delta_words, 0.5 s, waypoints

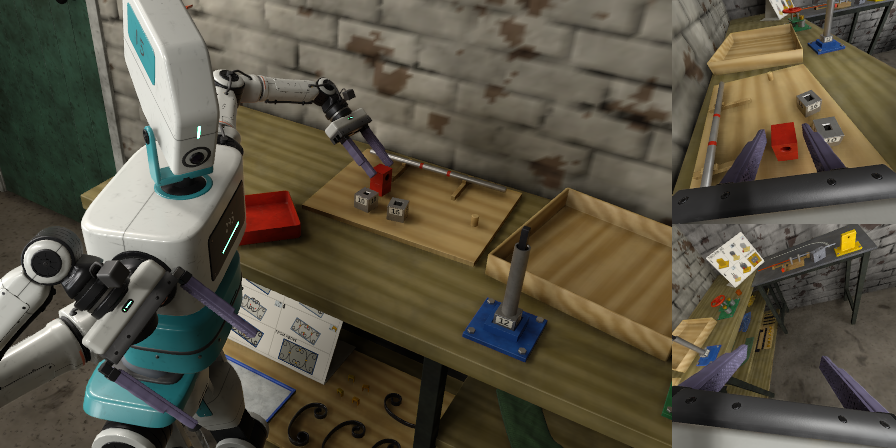R -143 691 655, 75 65 -13, -50 44 -75, 128. L 136 936 1642, 61 60 -52, -65 0 -76, 63. Base. Camera 1025, 1 56 83, 100 -2 0

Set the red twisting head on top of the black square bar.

R right 0 L right 8 down 17 near 6 tipaway 0 B500500500
